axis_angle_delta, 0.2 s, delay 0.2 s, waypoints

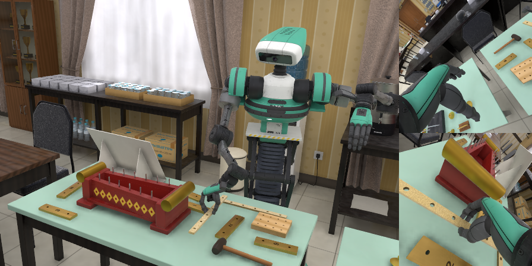R 522 -242 76, 2 1 -100, -24 -97 -1, 19, tips 15 29 124, 24 63 125, 6 63 125, -10 41 57, -21 41 52. L 437 300 414, -1 0 -100, -97 24 1, 96, tips 15 12 123, 21 -106 124, 4 -106 125, -13 -107 122, -28 -104 102. Base. Camera 1902 -36 867, -94 -18 -30, -20 98 4

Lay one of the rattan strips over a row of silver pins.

right position: 2.3 -1.4 4.6; rotation: 0.00 0.00 1.00 8.3; gripper: 0.4; thumb: 0.2 1.7 -0.5; index: -0.1 -0.9 -0.3; middle: 0.0 -0.9 -0.3; ring: 0.0 -0.1 0.1; little: 0.0 0.1 -0.1
left position: 0.0 0.0 0.0; rotation: -0.98 -0.07 0.18 0.4
base: 0.0 0.0 0.0
